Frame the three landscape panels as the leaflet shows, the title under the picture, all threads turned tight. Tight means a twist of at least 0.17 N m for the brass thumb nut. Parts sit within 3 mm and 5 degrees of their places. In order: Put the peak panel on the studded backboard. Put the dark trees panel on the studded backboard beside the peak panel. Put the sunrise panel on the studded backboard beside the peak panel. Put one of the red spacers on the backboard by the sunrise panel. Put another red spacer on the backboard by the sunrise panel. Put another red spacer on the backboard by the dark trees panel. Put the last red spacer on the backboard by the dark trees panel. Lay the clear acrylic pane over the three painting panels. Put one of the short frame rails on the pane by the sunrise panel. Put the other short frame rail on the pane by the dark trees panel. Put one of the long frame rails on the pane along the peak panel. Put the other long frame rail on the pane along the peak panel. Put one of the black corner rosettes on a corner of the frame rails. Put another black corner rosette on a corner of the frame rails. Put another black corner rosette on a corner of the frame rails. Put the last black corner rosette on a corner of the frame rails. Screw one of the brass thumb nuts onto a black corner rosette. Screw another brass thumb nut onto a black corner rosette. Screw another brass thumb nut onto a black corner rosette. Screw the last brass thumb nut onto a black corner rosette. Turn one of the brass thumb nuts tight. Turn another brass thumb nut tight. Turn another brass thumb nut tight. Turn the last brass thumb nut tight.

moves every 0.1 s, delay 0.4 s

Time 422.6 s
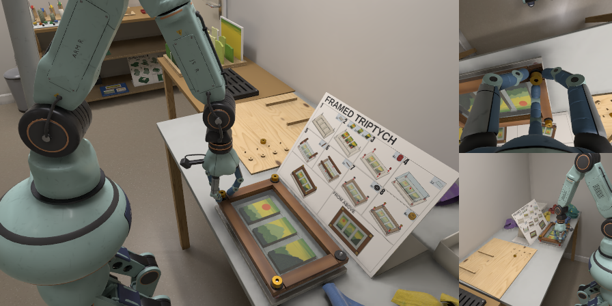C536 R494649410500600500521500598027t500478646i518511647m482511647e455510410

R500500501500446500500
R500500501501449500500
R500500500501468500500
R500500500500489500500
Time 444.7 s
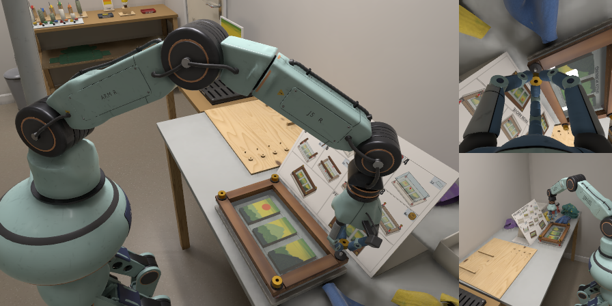C536 R563642362500600500414500550015t500487646i513508646m485509646e486546384

R500501500
R500506500
R500511500
R500512500
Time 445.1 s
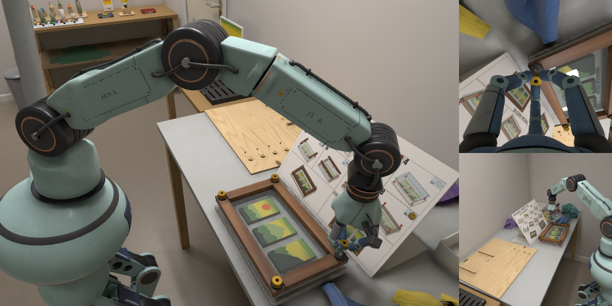C536 R563642362500600500414500550015t500487646i513508646m485509646e486546384

R500510500
R500507500
R500505500
R500504500
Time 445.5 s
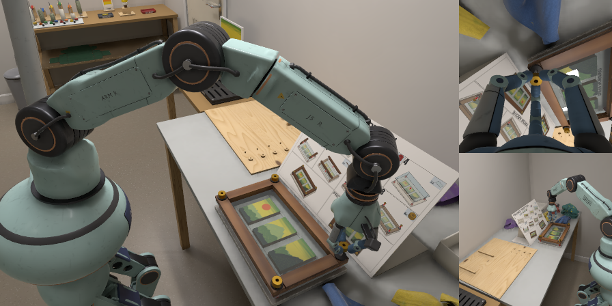C536 R563645362500600500414500551015t500486646i513508646m485509646e487547384

R500503500500503500500
R500501500500523500500
R499501500500544500500t499511495i484493492m516490491
R499501500500553500500
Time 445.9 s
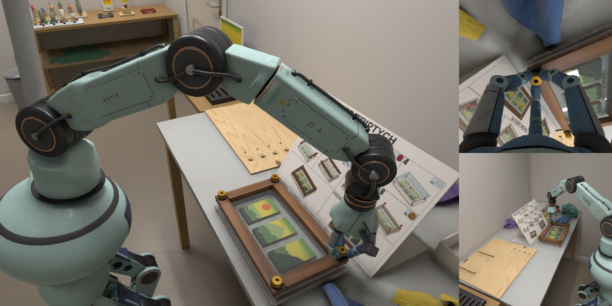C536 R563648362500600500414500551015t500486646i513508646m485509646e488548384

R499501500500554500500
R499501500500555500500
R499501500500555500500
R499501501500555500500
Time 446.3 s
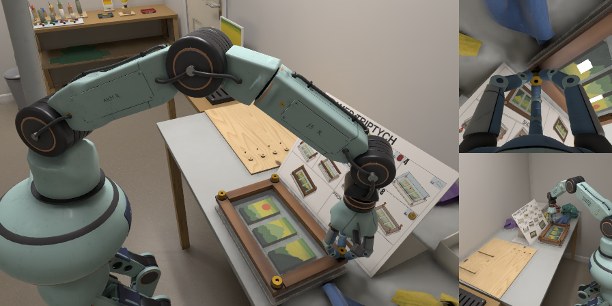C536 R563649362500600500436500577015t500486646i514507646m486509646e488549384

R499501501500555500500
R500501501500555500500
R500501501500555500500
R500501501500554500500
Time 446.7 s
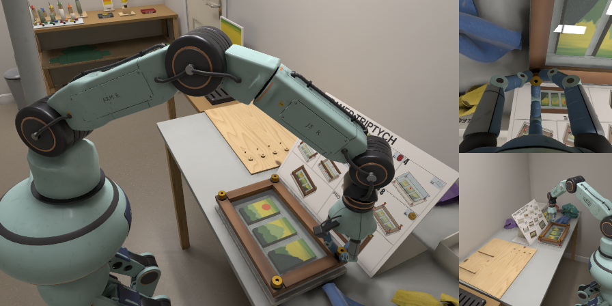C536 R562649362500600500513500599015t500486646i514507646m485509646e488548384

R500501501500555500500
R500501501500555500500
R500501501500554500500t499511494i484494492m516490490
R501501501500554500500
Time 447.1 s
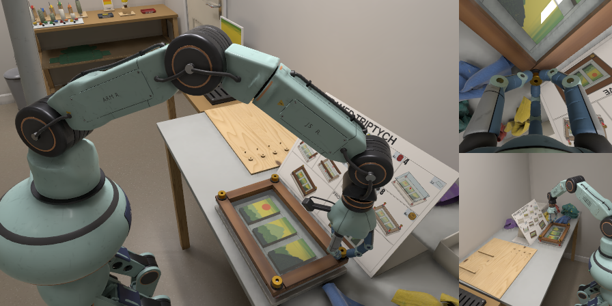C536 R562649363500600500582500557015t500486646i513507646m485509646e488548384

R501501501500555500500
R501500500500556500500
R501500500500555500500
R501501500500554500500
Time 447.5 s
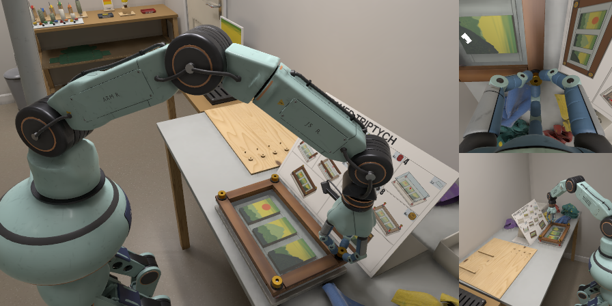C536 R562649363500600500597500478015t500486646i513508646m485509646e488548384

R501501500500555500500
R501500500500554500500
R501500499500555500500
R500501499500555500500
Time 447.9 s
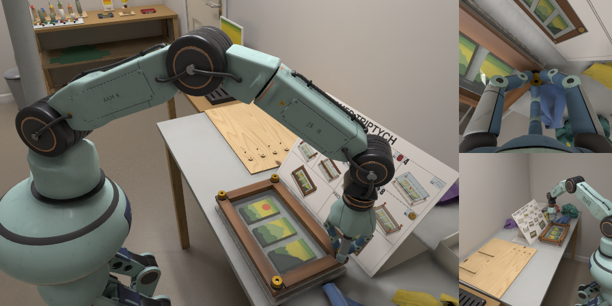C536 R563649363500600500549500413015t500487646i513508646m485509646e488548384

R500501499500555500500
R500500499500555500500
R500500499499555500500
R500500499499555500500
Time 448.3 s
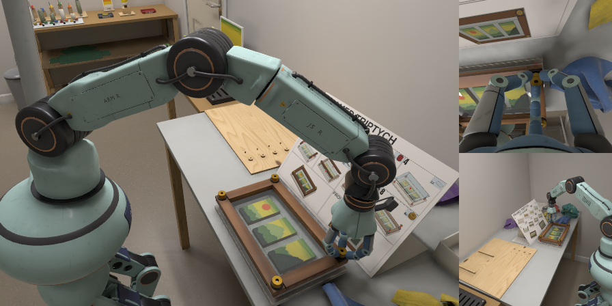C536 R563649363500600500469500405015t500487646i513508646m485509646e488549384

R500500500500550500500
R500500500500531500500
R500500500500512500500t499511495m517490490
hold
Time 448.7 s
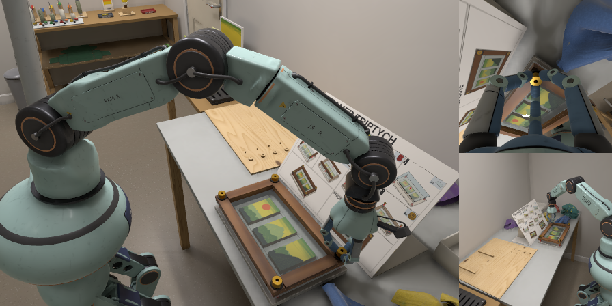C536 R563649363500600500408500460015t500486646i513508646m485509646e488549384

hold
R500501500500499500500t499508496i488495494m513493493
R500501501500498500500t500503499i496498498m505497498
Rt500499500i501500500m499500500
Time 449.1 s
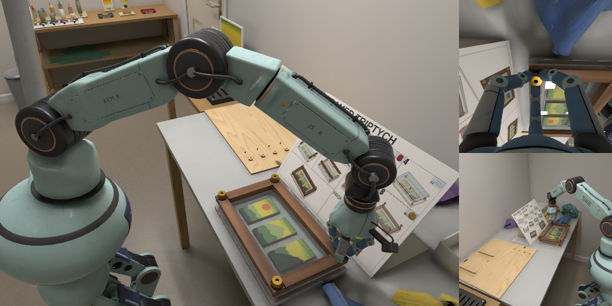C536 R563649362500600500400500507015t500486646i513508646m485509646e488549384

R500500500500496500500t500497500i503501500m497502500
R500501501500477500500t500495500i503502500m496502500
R500501501500458500500
R500500501500449500500t500497500i503502500m499500500
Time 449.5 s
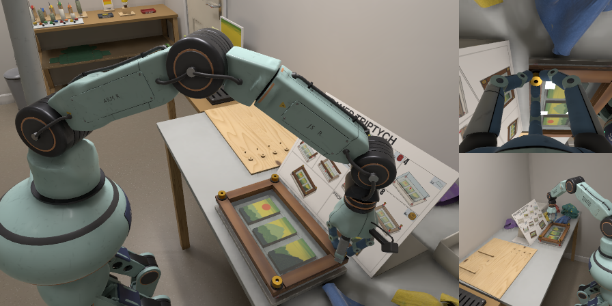C536 R563649362500600500400500506016t500486646i514508646m485509646e488549384

R500499501501446500500t500498500m501500500
R499500501501445500500t500498500
R499500501500445500500
R499500501500445500500t500499500m500500501
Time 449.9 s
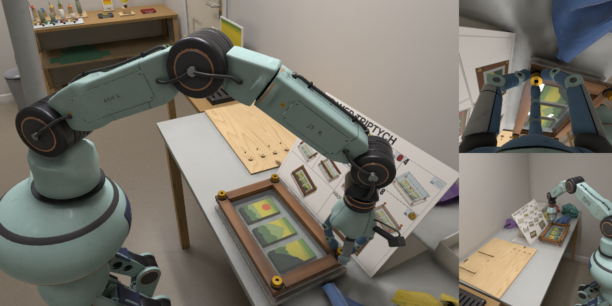C536 R563649363500600500404500473024t500481646i517510647m481511646e488549384

R499500500500445500500
R499500499500446500500
R500499499500446500500
R500499500501444500500
